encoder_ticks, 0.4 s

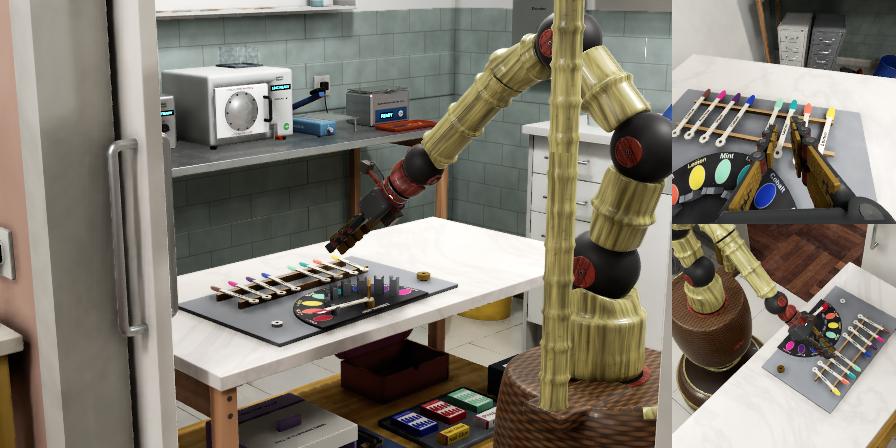R joints -4 -19 52 100 89 11 81, 640 96 94, 70 24 -68, 32 -95 -1, 21. Torso joints 29. Camera -992 1401 648, 76 -61 -24, -63 -78 -1
2004,1835,2639,3186,3062,2175,2970,21,29

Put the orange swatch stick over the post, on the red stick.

1961,1745,2882,2989,3190,1998,2995,21,29
